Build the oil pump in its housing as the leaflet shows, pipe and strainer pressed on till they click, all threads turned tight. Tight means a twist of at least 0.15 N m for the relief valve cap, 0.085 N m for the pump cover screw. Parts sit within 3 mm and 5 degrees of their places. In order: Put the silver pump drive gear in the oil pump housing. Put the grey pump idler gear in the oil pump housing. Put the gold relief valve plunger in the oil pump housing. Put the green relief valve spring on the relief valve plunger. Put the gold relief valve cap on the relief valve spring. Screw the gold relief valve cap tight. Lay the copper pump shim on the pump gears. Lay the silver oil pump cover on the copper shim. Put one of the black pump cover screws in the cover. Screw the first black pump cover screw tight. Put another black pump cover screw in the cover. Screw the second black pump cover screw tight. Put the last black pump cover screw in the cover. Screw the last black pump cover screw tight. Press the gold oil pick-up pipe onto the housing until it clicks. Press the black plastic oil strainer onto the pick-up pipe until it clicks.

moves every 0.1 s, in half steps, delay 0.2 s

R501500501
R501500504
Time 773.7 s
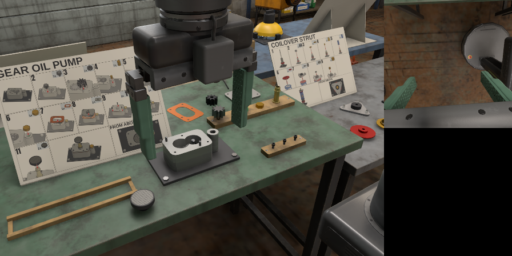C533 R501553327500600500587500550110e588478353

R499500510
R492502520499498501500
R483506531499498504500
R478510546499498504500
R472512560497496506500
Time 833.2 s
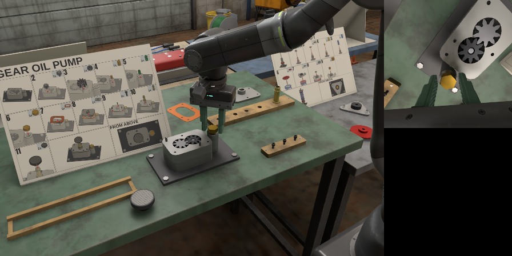C533 R511620435500600500401500512036e572516382

R501498499500476500500
hold
hold
hold
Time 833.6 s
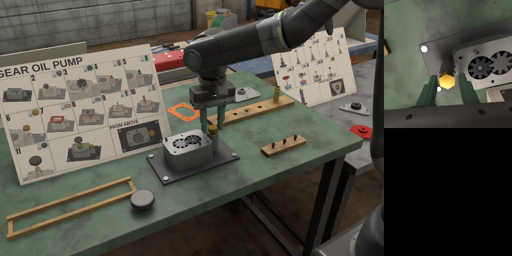C533 R512620435501600500404501471024e572516382

R501500499501508501500
R501500499501548501493
R501500499499592501504
R501500499499614501500
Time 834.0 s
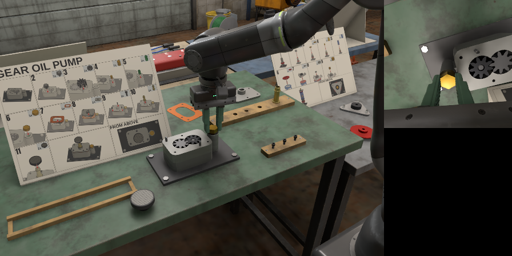C533 R511620435501600500401501485024e572516382

R501500499500618500500
R501500499500618500500
R501500499501618501500
R501500499501616501500
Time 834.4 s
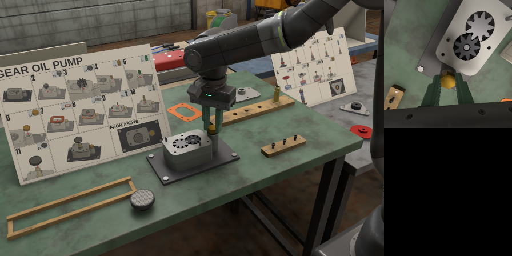C533 R511620435500600500424500565024e572516382

R501500499500616500500
R501500499500618500500
R501500499500618500500
R503500497500618500500
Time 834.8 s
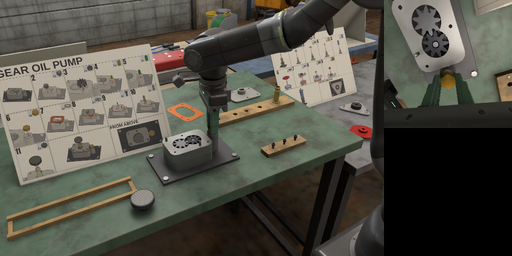C533 R511620435500600500489500599024e572516382

R503500497500618500500
R501500496500616500500
R501500496500616500500
R501500496500618500500
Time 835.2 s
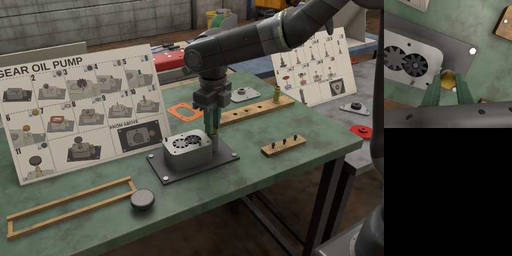C533 R511620435500600500577500564024e572516382

R501500496500618500500
R501500496500618500500
R501500496500618500500
R500500497500616500500
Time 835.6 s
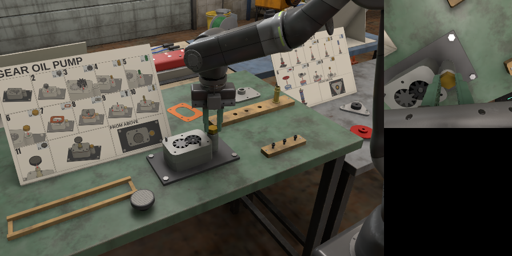C533 R511620435500600500598500482024e572516382

R500500497500616500500
R500500497501618501500
R500500497501618501500
R500500497500618500500
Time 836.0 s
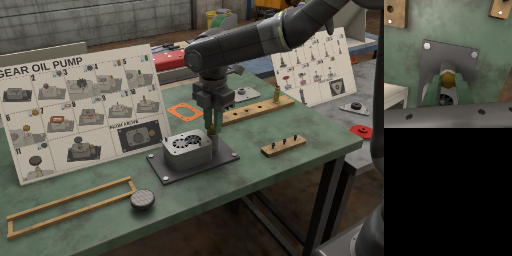C533 R512620435500600500550500413024e572516382

R500500497500610500500
R500500497500568500500
R500500497500524500500
hold
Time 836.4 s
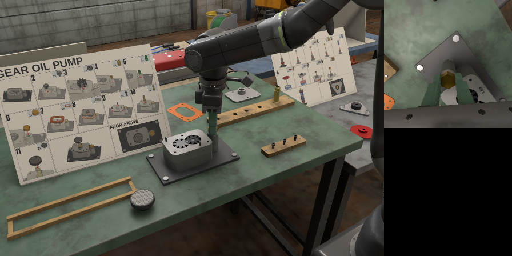C533 R512620435500600500479500402024e572516382

R500500497500500500500
hold
R500500497500500500512
hold
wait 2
